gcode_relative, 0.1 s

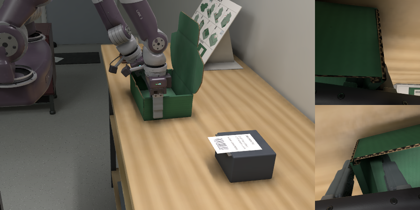R 465 -151 33, 4 0 -100, 1 100 0, 50. L 491 80 29, 51 9 -85, -1 99 10, 17. Base. Camera 245 -1215 571, 19 88 -43, 98 -19 3

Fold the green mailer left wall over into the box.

T2 G91 G1 X0.5 Y0.4 Z0.2 A0.0 B0.3 C0.1 S8.2
